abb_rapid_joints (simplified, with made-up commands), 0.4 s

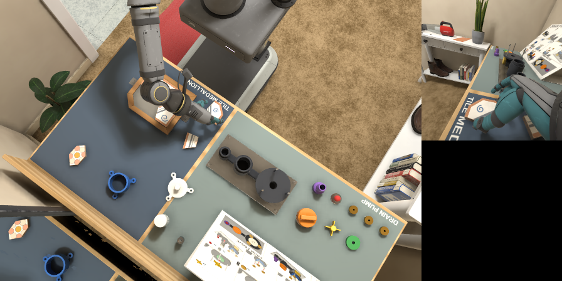R joints 32 49 54 100 11 55 -59, 397 198 37, -52 13 -85, 26 97 0, 43, tips 13 2 105, 13 77 105, 6 36 62. Torso joints 513. Base. Camera 644 366 1075, -16 -12 -98, -58 82 0
MoveAbsJ [32.5,49.3,54.1,99.8,10.9,54.6,-58.6], v10, fine, tool0;
g_MoveTo 42.5;
Set_thumb [12.9,1.6,104.5];
Set_index [12.7,77.2,105.3];
Set_middle [5.5,36.2,62.0];
Set_torso [513.4];
Set_base [0.0,0.0,0.0];

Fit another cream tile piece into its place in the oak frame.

MoveAbsJ [32.4,51.4,53.1,102.2,10.3,50.7,-60.7], v80, fine, tool0;
g_MoveTo 42.3;
Set_thumb [12.6,1.5,104.5];
Set_index [13.5,76.8,105.3];
Set_middle [5.5,36.3,62.2];
Set_base [0.1,0.1,0.0];
